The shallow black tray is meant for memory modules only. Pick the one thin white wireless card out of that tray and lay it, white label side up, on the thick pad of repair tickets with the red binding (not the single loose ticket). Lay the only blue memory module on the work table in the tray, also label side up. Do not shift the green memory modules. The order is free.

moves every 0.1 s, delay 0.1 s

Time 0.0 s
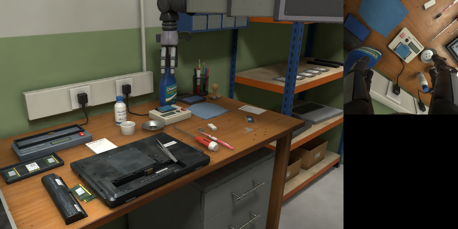C521 R498559553500600500491500400126t518426647i518574647m482574647r482426647e518497538

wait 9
R498500498
R491500490500502500500t500506500i500494500m500494500r500506500
R481500480500504500500t500512500i500489500m500489500r500511500
R472500469500506500500t500511500i500489500m500489500r500511500
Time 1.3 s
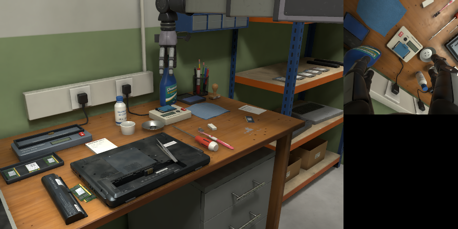C521 R496559551500600500489500401124t518430647i518570647m482570647r482430647e516497536

R465500461500508500500t500509499i500490499m500490499r500511499
R462500458500508500500t500506500i500489500m500489500r500511500
R462500458500508500500t500505500i500489500m500489500r500511500
R462500458500508500500t500506500i500488500m500488500r500512500
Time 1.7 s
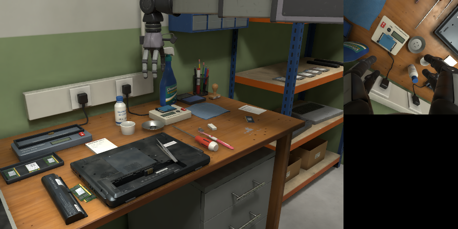C521 R482559535500600500479501402098t518442647i518556647m482556647r482445647e505497523

R462500458500509500500t500507500i500489498m500489498r500511498
R462500458499509501500t500508500i500489493m500489493r500511493
R462500458499508501500t500508500i500488488m500488488r500512487
R463500459500508500500t500508498i500487486m500487486r500512486
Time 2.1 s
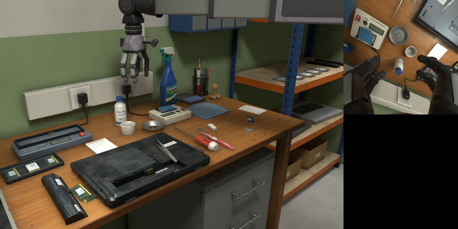C521 R464559515500600500465500406071t518452647i518539640m482539640r482462640e487497505

R462500458500508500500t500509494i500489490m500489490r500511490
R461500458499508500500t500509491i500496495m500496495r500504496
R462500459499508501500t500510488i500498499m500498499r500503499
R461500458500508501500t500511490i500498500m500498500r500502500
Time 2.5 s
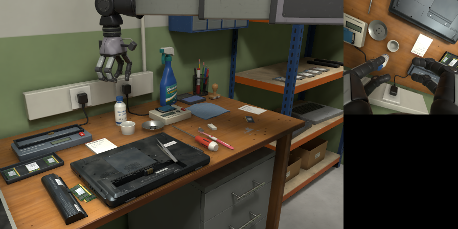C521 R451559500501600500456500410051t518462639i518529631m482529631r482471631e476497493

R462500458500508500500t500509494i500499500m500499500r500501500
R463500459500508500500t500504502i500490497m500490497r500509497
R463500459499508500500t500494504i500499500m500499500r500501500
R463500458499508500500t500499498
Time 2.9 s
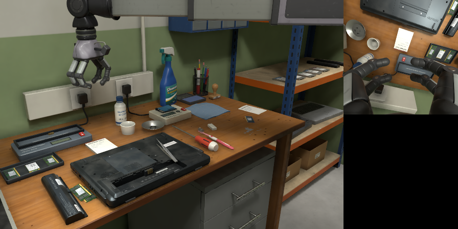C521 R433559480500600500444500417037t518470635i518524629m482524629r482476629e457497474

R462500458500508500500t500501496
R462500459500508501500t500504496
R461500458500509501500
R463500458500508500500t500502500
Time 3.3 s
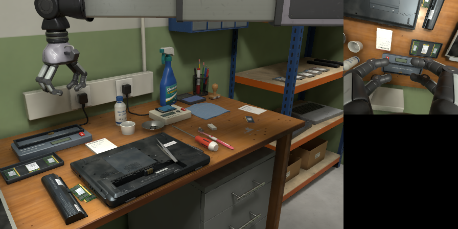C521 R419559464500600500436500423039t518471631i518527631m482527631r482473631e446497463

R463500459500508500500
R462500458499508500500t500501500
R463500460499508501500
R469500466500507501500
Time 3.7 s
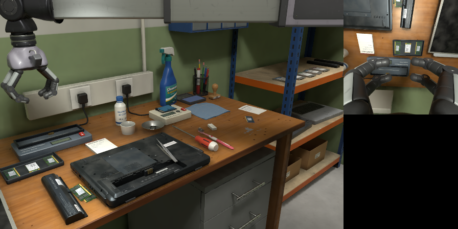C521 R402559445500600500426500432038t518473631i518527631m482527631r482473631e427497444

R478500476500505500500
R489500487
hold
hold
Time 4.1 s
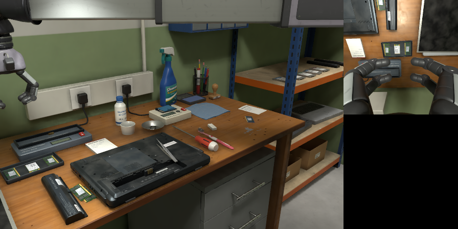C521 R396559438501600500423501436038t518473631i518527631m482527631r482473631e421497438

hold
hold
R499500500
hold
R499500500
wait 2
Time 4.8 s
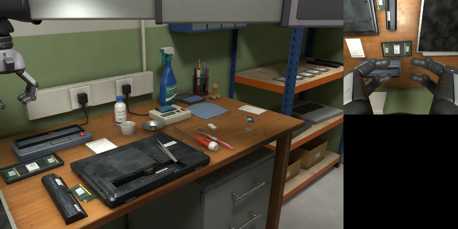C521 R396559438500600500423500436038t518473631i518527631m482527631r482473631e421497438

R502500506
R503500512
R505500516500501500500
R504500514
R503500509
